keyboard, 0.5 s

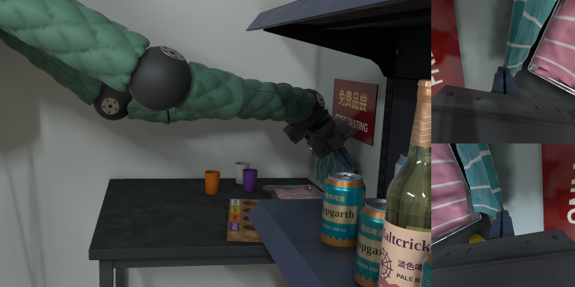R 367 285 1325, 62 76 20, 76 -64 9, 2. L 332 282 1535, 62 76 19, -76 65 -9, 2. Base. Camera 1228, 0 18 98, 100 -3 0

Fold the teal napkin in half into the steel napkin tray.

R> a5 f15 x2 L> a5 f15 s1 z3
